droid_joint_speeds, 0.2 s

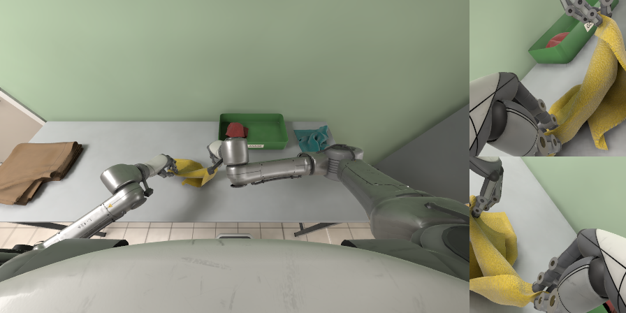R joints 47 26 -80 122 15 -82 69, 466 75 913, 0 0 -100, 83 56 0, 0, tips 17 39 135, 27 54 136, 7 57 136, -11 51 132. L joints -10 53 -29 131 20 -44 24, 447 280 861, 16 -8 -98, -86 47 -18, 0, tips 17 -40 135, 26 -57 136, 7 -57 136, -12 -52 132. Torso joints 810. Base. Head 0 57. Camera 124 2 1494, 54 0 -84, 0 -100 0

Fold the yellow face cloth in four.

[0.09, -0.24, 0.06, 0.04, 0.06, -0.33, 0.12, 1.00, 0.000, 0.000, 0.000, 0.000, 0.000, 0.000, 0.000, 0.000, 0.000, 0.000, 0.000, 0.000, 0.17, 0.48, 0.15, 0.20, 0.51, -0.13, 0.07, 1.00, 0.000, 0.000, -0.005, 0.000, 0.000, 0.000, 0.000, 0.000, 0.000, 0.000, 0.000, 0.000, 0.000, 0.000, 0.000, 0.00, 0.00, 0.00]
